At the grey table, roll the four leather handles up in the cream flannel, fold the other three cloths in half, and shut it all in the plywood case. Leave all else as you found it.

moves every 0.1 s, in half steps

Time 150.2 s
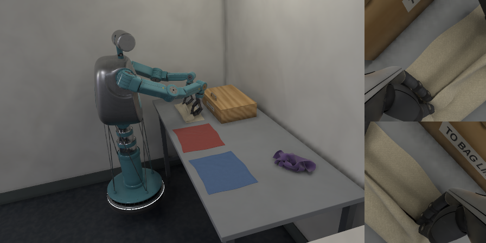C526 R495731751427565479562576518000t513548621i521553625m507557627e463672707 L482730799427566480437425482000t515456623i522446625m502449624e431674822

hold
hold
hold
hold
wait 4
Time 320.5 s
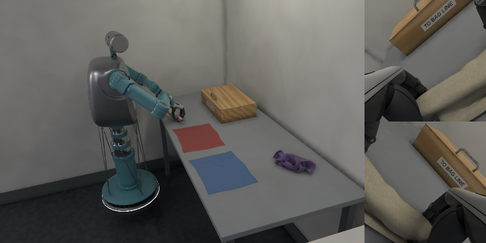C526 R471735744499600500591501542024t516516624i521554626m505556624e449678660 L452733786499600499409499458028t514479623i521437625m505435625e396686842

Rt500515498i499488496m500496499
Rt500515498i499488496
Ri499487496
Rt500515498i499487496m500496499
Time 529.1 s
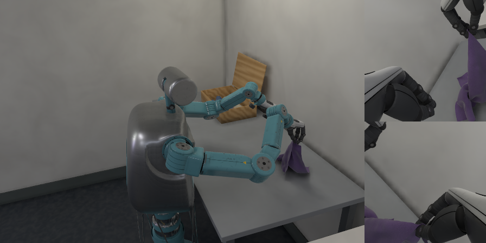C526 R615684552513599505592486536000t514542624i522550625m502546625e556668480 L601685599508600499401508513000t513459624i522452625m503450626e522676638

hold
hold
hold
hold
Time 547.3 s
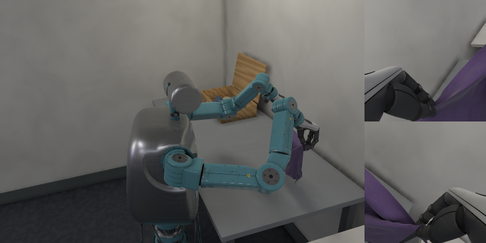C526 R609663508504600500599496512000t514542624i522551625m502546625e555658451 L605664566504600500400504501000t515460626i521449626m502451625e542664609

hold
hold
hold
hold
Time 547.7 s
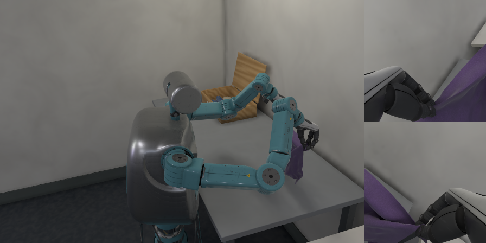C526 R609663508504600500599496512000t514542624i522551625m502546625e555658451 L605664566504600500400504501000t515460626i521449626m502451625e542664609

hold
hold
hold
hold
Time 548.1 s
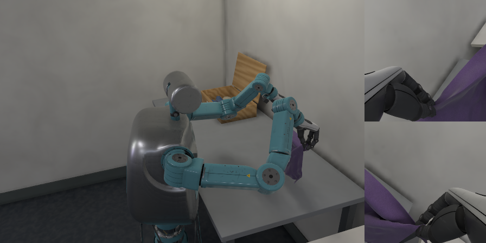C526 R609664508504600500599496512000t514542624i522551625m502546625e555658451 L605664566504600500400504501000t515460626i521449626m502451625e542664609

hold
hold
hold
hold
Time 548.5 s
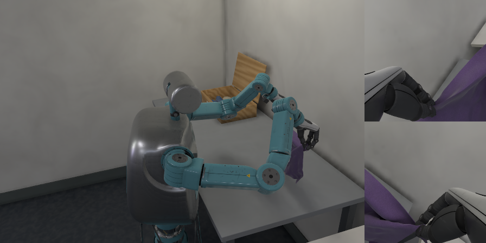C526 R609664508504600500599496512000t514542624i522551625m502546625e555658451 L605664566504600500400504501000t515460626i521449626m502451625e542664609

hold
hold
hold
hold
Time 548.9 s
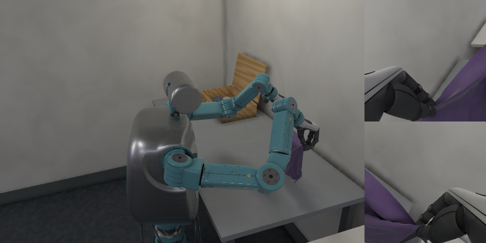C526 R609664508504600500599496512000t514542624i522551625m502546625e555658451 L605664566504600500400504501000t515460626i521449626m502451625e542664609

hold
R500500500500498500500
hold
hold
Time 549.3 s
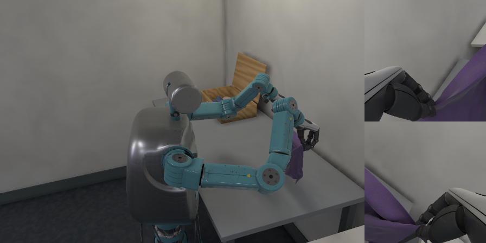C526 R609664508504600500599496513000t514542624i522551625m502546625e555658451 L605664566504600500400504501000t515460626i521449626m502451625e542664609

hold
hold
hold
hold
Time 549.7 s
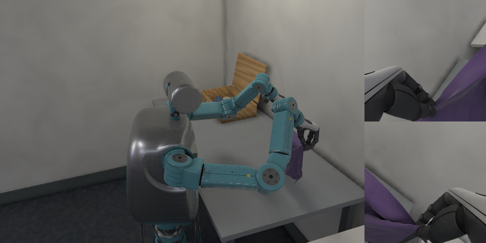C526 R609664508504600500599496513000t514542624i522551625m502546625e555658451 L605664566504600500400504501000t515460626i521449626m502451625e542664609

hold
hold
hold
hold
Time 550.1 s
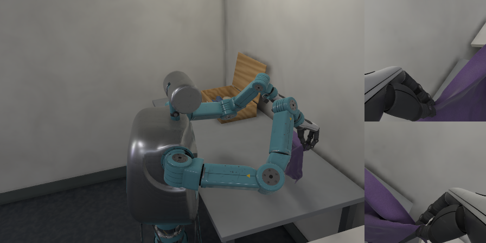C526 R609664508504600500599496513000t514542624i522551625m502546625e555658451 L605664566504600500400504501000t515460626i521449626m502451625e542664609

R498500499501502496500 L500498500
R496498499501502488500 L499498502
R495498496500502483500 L499496502
R495496496503502480500 L496496502500498497500e498492513
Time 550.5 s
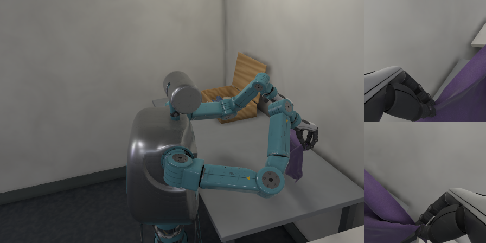C526 R608663507513599501598487512000t514542624i522551625m502546625e555660449 L604663567504600500400504501000t515460626i521449626m502451625e542663609

R495496496502500477500 L496496502e495490516
R494498495502502477500 L498496503500498497500e495490516
R494498495501502478500 L498496503501500496500
R495498496501502478500 L496498502
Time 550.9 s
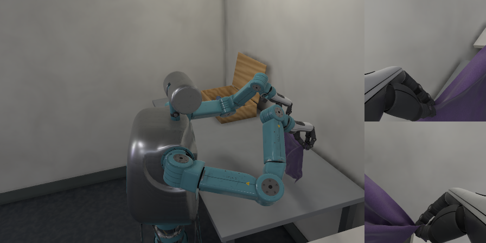C526 R608662506529596502595471511000t514542624i522550625m502546625e553664445 L604662567507600500400507500000t515460626i521449626m502451625e542662612

R495498496501502478500 L498498503500498497500
R494498495504502478500e490512477 L498496503
R495498496504502478500 L496496502500500497500
R495498496502502477500 L496496502500500497500
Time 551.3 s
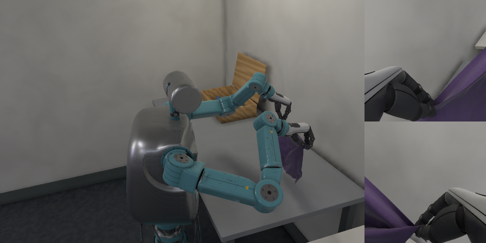C526 R607661506545589504589455508000t514542624i522550625m502546625e551667440 L603661568509600500400509499000t515460626i521449626m502451625e541662613

R494500498501500478500 L498498503500498497500
R495500496501502478500 L498498503
R495498494502502477500 L496496502501500498500
R494498495502502477500 L498496503501500496500
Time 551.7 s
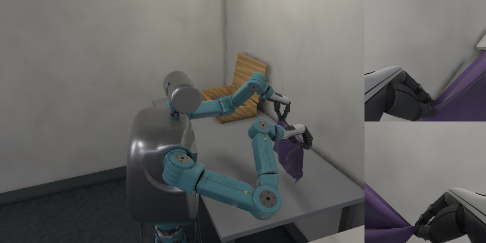C526 R606661505559581504580441507000t514542624i521550625m502546625e549671437 L603661568511599500401511499000t515460626i521449626m502451625e541662614

R495498496501502478500 L498496503
R497500498501502478500 L498498503500498497500
R496500495502502477500 L498496503
R496500495501502478500 L498496503501498498500
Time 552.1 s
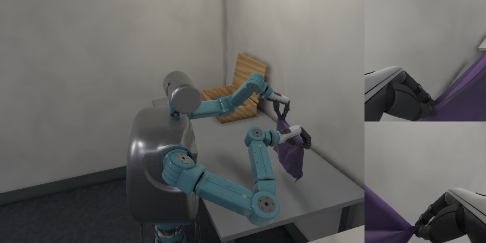C526 R606660504571570505570428505000t514542624i521550625m502546625e547675434 L602660569513599500401513498000t515460626i521449626m502451625e540662614

R496500495500502483500
R497500498501500488500 L499498502500500497500
L499500502
hold
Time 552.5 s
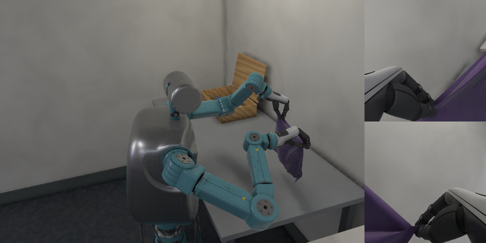C526 R606660504576565505564424504000t514542624i521550625m502546625e545677433 L602660569514599500401514498000t515460626i521449626m502451625e540662615

hold
R502500497500502500500
R501500496 L498500499
R499500492e500492490 L496500492
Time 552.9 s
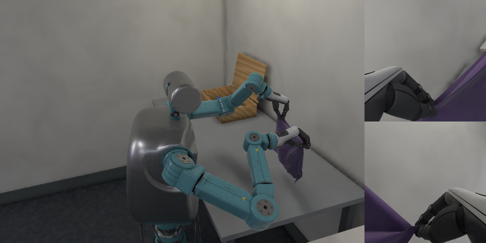C526 R606660504576564505564424504000t514542624i521550625m502546625e545677433 L602660568514599500401514498000t515460626i521449626m502451625e540662615

R496500485498500503500 L495500484501500498500
R493500480499500504500 L494498475502500497500
R491498478499500504500 L492498474501498496500
R493500482499500504500 L494500478e504494495
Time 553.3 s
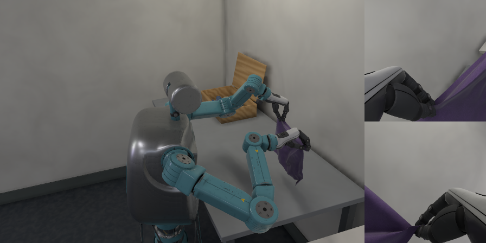C526 R604660500575566505566425504000t514542624i521550625m502546625e544676429 L600660563517599501401517497000t515460626i521449626m502451625e541662612

R497500490 L495502486e502492501
R498500496
hold
hold
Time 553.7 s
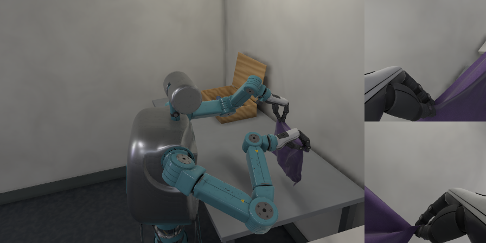C526 R604660499574567505567426505000t514542624i521550625m502546625e544675428 L600660562517599501401517497000t515460626i521449626m502451625e541661612

hold
B500501500
B497507502
L500500500 B492517506
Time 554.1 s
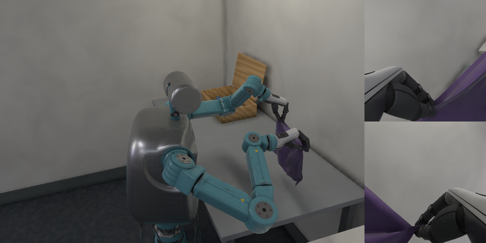C526 R603660501574567505567426505000t514542624i521550625m502546625e544675430 L599660564516599501401517496000t515460626i521449626m502451625e541661614

B487528510
B482538513
B478545516
B476551518
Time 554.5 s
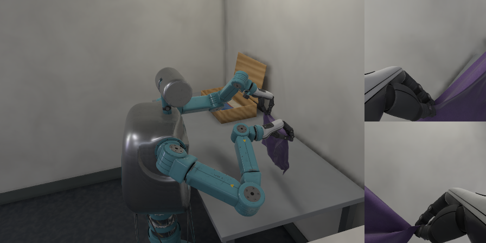C526 R594660525574567508567426508000t514542624i521550625m502546625e539675448 L587660588517599502402517492000t515460626i521449626m502451625e529661632

B474555519
B473557520
B474556520
B475552519
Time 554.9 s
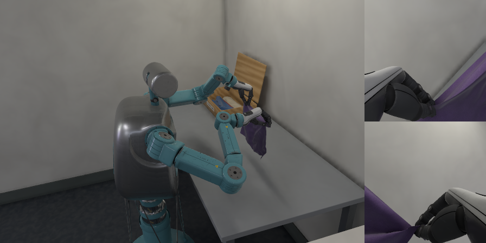C526 R579660558573567513566426512000t514542624i521550625m502546625e529675478 L569660621517599502402517486000t515460626i521449626m502451625e508661661

B478547517
B481540514
B485531511
B490521508
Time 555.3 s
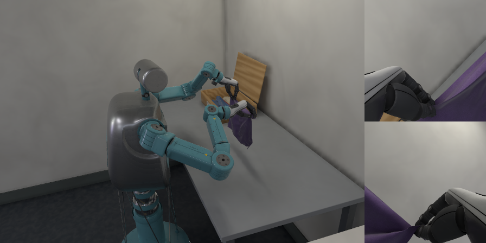C526 R568660579573567515565426515000t514542624i521550625m502546625e521675499 L555660642517599503403517482000t515460626i521449626m502451625e491661680

B495511504
B499504501
B500506500
B499513500
